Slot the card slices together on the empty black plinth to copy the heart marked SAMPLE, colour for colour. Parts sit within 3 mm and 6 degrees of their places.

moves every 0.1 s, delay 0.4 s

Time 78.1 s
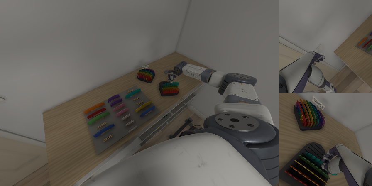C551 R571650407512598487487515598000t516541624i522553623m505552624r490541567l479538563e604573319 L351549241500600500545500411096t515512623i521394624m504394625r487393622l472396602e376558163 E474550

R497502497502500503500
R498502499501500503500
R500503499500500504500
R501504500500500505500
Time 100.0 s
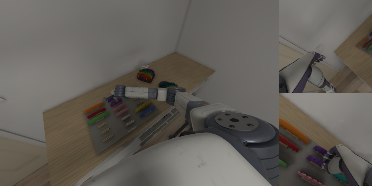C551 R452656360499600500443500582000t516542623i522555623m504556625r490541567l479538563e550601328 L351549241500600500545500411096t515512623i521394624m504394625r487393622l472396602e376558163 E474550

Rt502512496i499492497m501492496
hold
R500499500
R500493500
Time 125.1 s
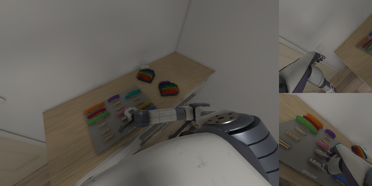C551 R484650315500600500442500582013t515538625i521566625m504566625r490541567l479538563e580612309 L351549241500600500545500411096t515512623i521394624m504394625r487393622l472396602e376558163 E474550

R498509503
R498505503
R499502501
R500500500
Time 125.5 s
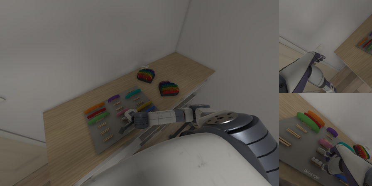C550 R484657314500600500442500582013t515538625i521566625m504566625r490541567l479538563e581614307 L351549241500600500545500411096t515512623i521394624m504394625r487393622l472396602e376558163 E474550

hold
Rt501505499i500496501m500496501
Ri501494499
Ri500493499m499496501
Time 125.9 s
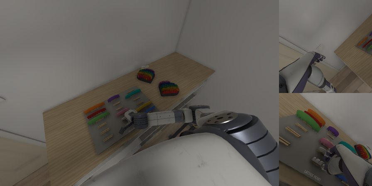C551 R483659315500600500442500582013t515538625i521566625m504566625r490541567l479538563e581614306 L351549241500600500545500411096t515512623i521394624m504394625r487393622l472396602e376558163 E474550

Rt500504499i500492498m500495500
Rt500504498i499493498m500494499
Rt500503499i500493498m500494499
Rt500502499i499493498m500494498
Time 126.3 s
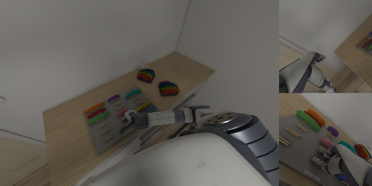C550 R483659315500600500442500582006t516541624i522562625m504563626r490541567l479538563e581614306 L351549241500600500545500411096t515512623i521394624m504394625r487393622l472396602e376558163 E474550

Rt500503498i500492497m500495498
Ri499492496m500495498
Rt501506498i499492497m501494498
Rt502509497i499492496m501494497
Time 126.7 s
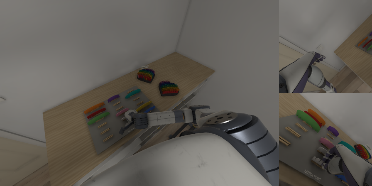C550 R483659315500600500442500582000t515542624i521556623m504557625r490541567l479538563e581614306 L351549241500600500545500411096t515512623i521394624m504394625r487393622l472396602e376558163 E474550

Rt502512497m501494498
Ri500492496m500494497
R500499500
R500493500
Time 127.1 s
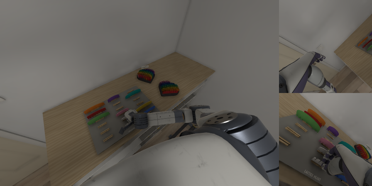C550 R483659315500600500442500582000t515539624i521552622m504553624r490541567l479538563e581614307 L351549241500600500545500411096t515512623i521394624m504394625r487393622l472396602e376558163 E474550

R500485501500501500500
R501473502
R504465505500501500500e498490513
R516468520499503499500e511481516
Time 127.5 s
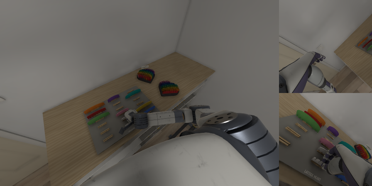C550 R483658315500600500442500582000t516540624i522552622m504552624r490541567l479538563e581614307 L351549241500600500545500411096t515512623i521394624m504394625r487393622l472396602e376558163 E474550

R528476536499506498500e524473513
R536487546499507498500e533469508
R538496549498507499500e535468503
R538501550498507499500e533469500
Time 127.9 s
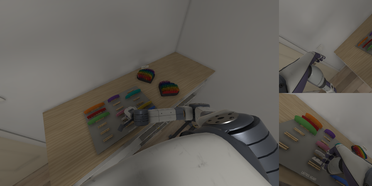C550 R485646317500600500444500583000t516539624i522552622m504552624r490541567l479538563e582609312 L351549241500600500545500411096t515512623i521394624m504394625r487393622l472396602e376558163 E474550

R538501549499507499500e528470499
R538500549499507498500
R538500549499507498500
R538501549499507499500
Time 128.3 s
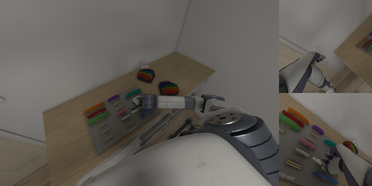C551 R500642337502600497453504588000t516539624i522552622m504552624r490541567l479538563e596596313 L351549241500600500545500411096t515512623i521394624m504394625r487393622l472396602e376558163 E474550

R539501550499507499500
R539500550499507499500
R538500549499506498500
R538501549500506498500
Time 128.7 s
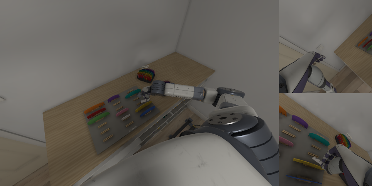C550 R517642358504600495462506592000t516539624i522552622m504552624r490541567l479538563e605585313 L351549241500600500545500411096t515512623i521394624m504394625r487393622l472396602e376558163 E474550

R538501549500507498500
R538500549499507499500
R538500549499507499500e489499511
R538501549499507498500
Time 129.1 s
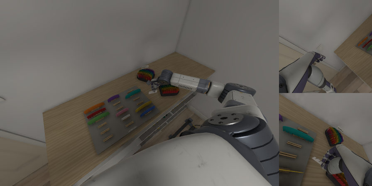C550 R534642380506600492472509595000t516539624i522552622m504552624r490541567l479538563e606581314 L351549241500600500545500411096t515512623i521394624m504394625r487393622l472396602e376558163 E474550

R536501548500507498500
R533501544500506498500
R530500538500505498500
R523500529500504498500
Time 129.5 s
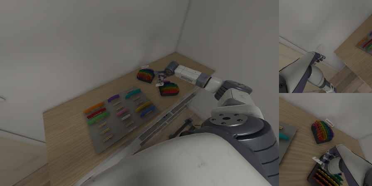C550 R551642402506599489482512598000t516539624i522552622m504552624r490541567l479538563e601581318 L351549241500600500545500411096t515512623i521394624m504394625r487393622l472396602e376558163 E474550

R515500520500503499500
R507500510
hold
hold
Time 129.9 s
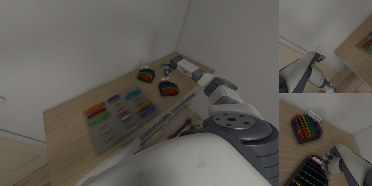C551 R565643420507599487491513599000t516539624i522552622m504552624r490541567l479538563e591582325 L351550241500600500545500411096t515512623i521394624m504394625r487393622l472396602e376558163 E474550

hold
R500513502494498495500
R500526503489497492500
R497528503492498490500
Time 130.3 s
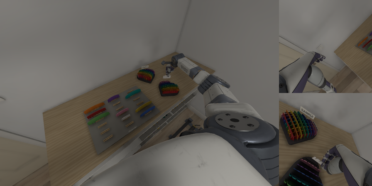C551 R568643423507599487493513599000t516539624i522552622m504552624r490541567l479538563e589582327 L351550241500600500545500411096t515512623i521394624m504394625r487393622l472396602e376558163 E474550

R497522501498499490500
R498512500500499493500
R501504499
hold
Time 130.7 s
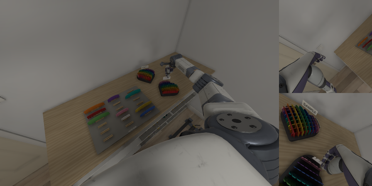C550 R568650424515596478491524597000t516539624i522552622m504552624r490541567l479538563e577583332 L351549241500600500545500411096t515512623i521394624m504394625r487393622l472396602e376558163 E474550

hold
hold
hold
R500501500
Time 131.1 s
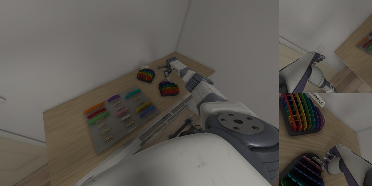C550 R568654424523595478492525597000t516539624i522552622m504552624r490541567l479538563e575584333 L351549241500600500545500411096t515512623i521394624m504394625r487393622l472396602e376558163 E474550

R500503500
R499505500
R498503501
R497502502
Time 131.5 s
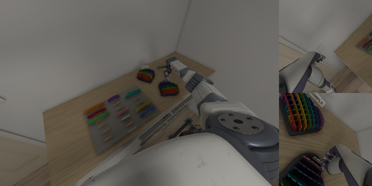C551 R568654424523595478492525597000t516539624i522552622m504552624r490541567l479538563e575584333 L351550241500600500545500411096t515512623i521394624m504394625r487393622l472396602e376558163 E474550

R496501501
R496501500501500501500
R496501500502500501500
R496500500502500500500
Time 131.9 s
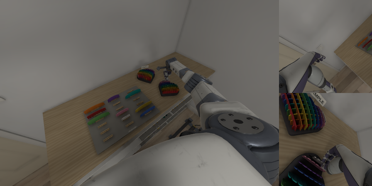C550 R567656424523595478493525597000t516539625i522551622m504552624r490541567l479538563e573585333 L351550241500600500545500411096t515512623i521394624m504394625r487393622l472396602e376558163 E474550

R496500500502500500500
R497500500503500500500
R497500498503499502500
R497501496503499503500
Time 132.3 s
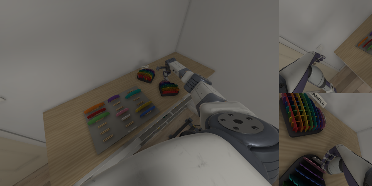C550 R565656424522595479492523597000t516539625i522551622m504552624r490541567l479538563e574586333 L351549241500600500545500411096t515512623i521394624m504394625r487393622l472396602e376558163 E474550

R498501498501500504500
R499502499500500505500
R500502500500500507500
R502503500499500507500
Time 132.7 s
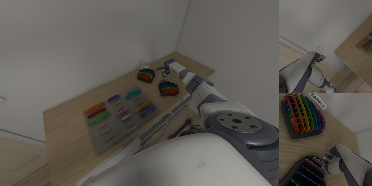C551 R564656424521597484491518598000t516539625i522551622m504552624r490541567l479538563e578587330 L351550241500600500545500411096t515512623i521394624m504394625r487393622l472396602e376558163 E474550

R503503500499500508500
R503503501500500507500
R503504500499500505500
R502503500499500503500
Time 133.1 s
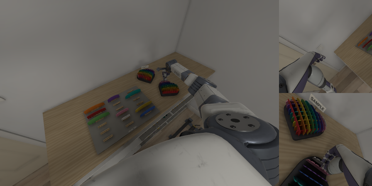C550 R564657424513598484490518598000t516539625i522551622m504551623r490541567l479538563e579587330 L351550241500600500545500411096t515512623i521394624m504394625r487393622l472396602e376558163 E474550

R502502501
R502502501
R501502500
R501502500
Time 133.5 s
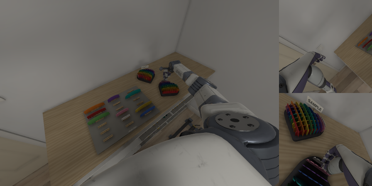C550 R564658424504598482488518598000t516539625i522551622m504551623r490541567l479538563e578588330 L351549241500600500545500411096t515512623i521394624m504394625r487393622l472396602e376558163 E474550

R500502500
R500502500
hold
hold
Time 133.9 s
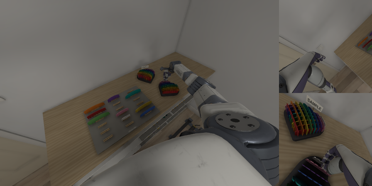C550 R565659424504598482488518598000t516539625i522551622m504551624r490541567l479538563e578588330 L351550241500600500545500411096t515512623i521394624m504394625r487393622l472396602e376558163 E474550

Rt499498500i500504500m500504500
Rt498497499i499504500
R500502500t498496499i499504500m501504500
Ri499504500m500504500
Rt500500501i500507502m500505501
Rt501502501i501508503m500506501
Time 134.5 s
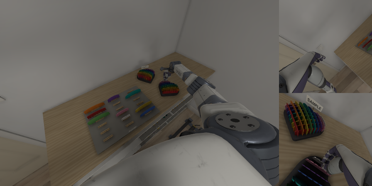C550 R565659424504598482488518598000t515538625i522553622m504553623r490541567l479538563e578588330 L351550241500600500545500411096t515512623i521394624m504394625r487393622l472396602e376558163 E474550

Ri501508502m500506501
Ri500505502m500506501
Rm500505501
hold
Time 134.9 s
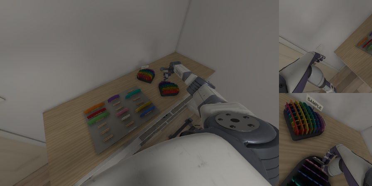C551 R565660424504598482488518598008t514536624i521559623m504558624r490541567l479538563e577588330 L351549241500600500545500411096t515512623i521394624m504394625r487393622l472396602e376558163 E474550

hold
hold
R500494500
R500488500
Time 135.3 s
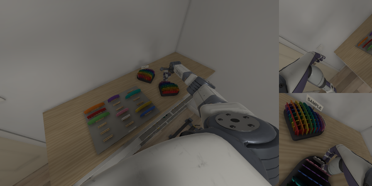C551 R565660424504598482488518598013t515538625i521566625m504565625r490541567l479538563e577588330 L351549241500600500545500411096t515512623i521394624m504394625r487393622l472396602e376558163 E474550

R500482500
R499479499e513490500
R491481494500499500500e515492497
R480485488500498501500
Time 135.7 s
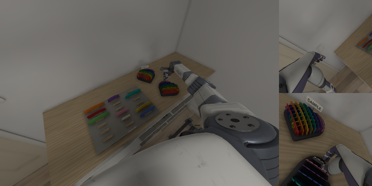C551 R565657424504598482488518598013t515538625i521566625m504566625r490541567l479538563e579587330 L351550241500600500545500411096t515512623i521394624m504394625r487393622l472396602e376558163 E474550

R466492479501497501500
R456498473501496501500
R449501469501495501500
R446501468501495501500
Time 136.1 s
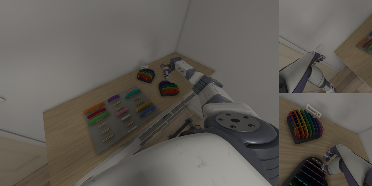C551 R561649421504598483487518597013t515538625i521566625m504566625r490541567l479538563e585585328 L351549241500600500545500411096t515512623i521394624m504394625r487393622l472396602e376558163 E474550

R446501467501495501500
R445501467501494501500
R446501467501494501500e491508501
R446501468501495501500
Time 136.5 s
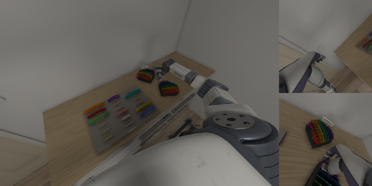C550 R537649407504599486479515597013t515538625i521566625m504566625r490541567l479538563e589588324 L351550241500600500545500411096t515512623i521394624m504394625r487393622l472396602e376558163 E474550

R446500467502495501500
R446501467502495501500
R446501467501495501500
R447501468501495501500
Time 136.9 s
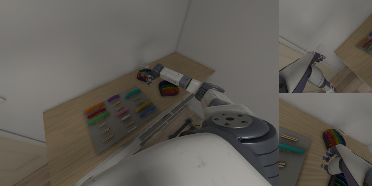C550 R513649392504599489471512595013t515538625i521566625m504566625r490541567l479538563e585592324 L351549241500600500545500411096t515512623i521394624m504394625r487393622l472396602e376558163 E474550

R446500468502495501500e470512504
R445501467502495501500
R446500468502495501500
R446501467501494501500
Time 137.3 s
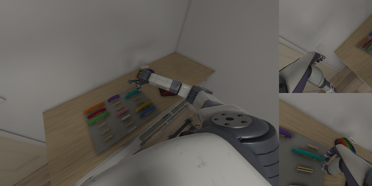C550 R493649380504600491465510593013t515538625i521566625m504566625r490541567l479538563e575599324 L351549241500600500545500411096t515512623i521394624m504394625r487393622l472396602e376558163 E474550

R447501468501494501500
R447501468502495501500e459508497
R445500467502495501500e456505496
R447500468502495501500e455505493
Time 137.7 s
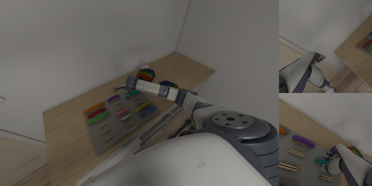C551 R469649366503600494457506590013t515538625i521566625m504566625r490541567l479538563e559604325 L351549241500600500545500411096t515512623i521394624m504394625r487393622l472396602e376558163 E474550

R446500467502495501500e454504490
R447501467502495501500e454502489
R451500470502495501500e458500488
R458500475501496501500e464498488
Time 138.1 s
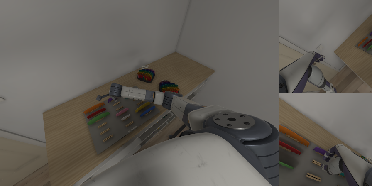C551 R445650352502600497450504587013t515538625i521566625m504566625r490541567l479538563e540607323 L351549241500600500545500411096t515512623i521394624m504394625r487393622l472396602e376558163 E474550

R468500481501497501500
R479500487501498501500
R489500493
hold
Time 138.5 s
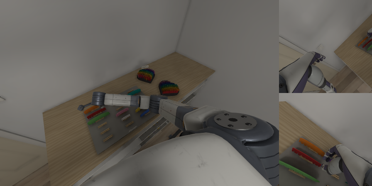C550 R422650338501600499444501583013t515538625i521566625m504566625r490541567l479538563e521607318 L351549241500600500545500411096t515512623i521394624m504394625r487393622l472396602e376558163 E474550

hold
hold
R501507500
R501513499
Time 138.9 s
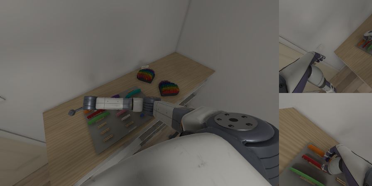C550 R418650335500600500443500582013t515538625i521566625m504566625r490541567l479538563e516607315 L351549241500600500545500411096t515512623i521394624m504394625r487393622l472396602e376558163 E474550

R501515499
R500514500
R499513502
R498510503
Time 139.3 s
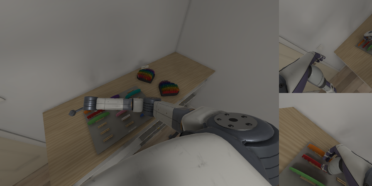C550 R418653335500600500443500582013t515538625i521566625m504566625r490541567l479538563e516608315 L351549241500600500545500411096t515512623i521394624m504394625r487393622l472396602e376558163 E474550

R499505502
hold
hold
Rt501506498i500496500m499496500
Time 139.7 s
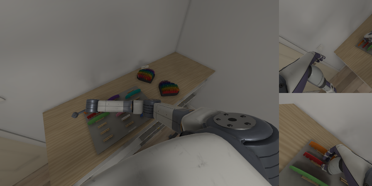C551 R418658336500600500443500582013t515538625i521566625m504566625r490541567l479538563e516609313 L351549241500600500545500411096t515512623i521394624m504394625r487393622l472396602e376558163 E474550

Ri501492498
Rm499496501
Rt500504499i500492497m500495500
Rt501506499i499494499m500495500
Rt501508498i499494499m501494499
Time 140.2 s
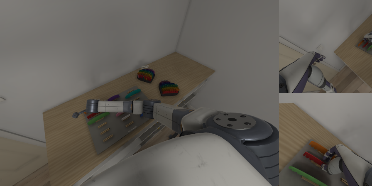C550 R418658336500600500443500582009t515540624i521564625m504564625r490541567l479538563e516609313 L351549241500600500545500411096t515512623i521394624m504394625r487393622l472396602e376558163 E474550

Rt501510497i500495499m501494498
Ri500493497m501494498
Rt501509497i500492497m500494498
Rt501507497m500493497
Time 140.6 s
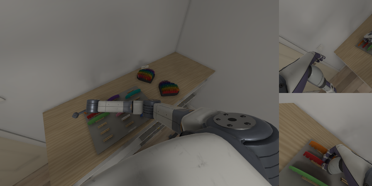C550 R418658336500600500443500582000t516542624i521556623m504558626r490541567l479538563e516609313 L351549241500600500545500411096t515512623i521394624m504394625r487393622l472396602e376558163 E474550

Rt501507497i499492496m500492496
Rt501507497m500492496
R500499500
R500492500
R502484501500501500500
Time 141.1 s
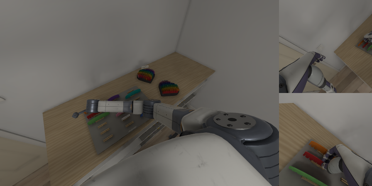C550 R418658336500600500443500582000t516541624i522553623m504554624r490541567l479538563e516609313 L351549241500600500545500411096t515512623i521394624m504394625r487393622l472396602e376558163 E474550

R511477505499506501500
R524475511499513501500e515497511
R541482519499519500500
R554491525499523500500
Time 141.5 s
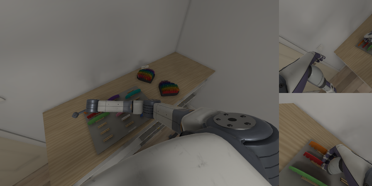C550 R418656336500600500443500582000t515540624i521552622m503552624r490541567l479538563e516608314 L351549241500600500545500411096t515512623i521394624m504394625r487393622l472396602e376558163 E474550

R560496528498526500500
R560496529498526500500e535505505
R561496529498526500500e535502505
R561497528498527500500e534502503
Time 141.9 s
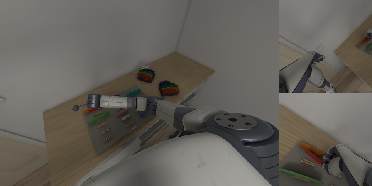C550 R431647342499600499462500593000t516539624i521552622m503551624r490541567l479538563e527609318 L351549241500600500545500411096t515512623i521394624m504394625r487393622l472396602e376558163 E474550

R560497527498526500500e531501501
R560496528498526500500e530500501
R560496529499526500500e529499501
R560497528499526500500e527498500
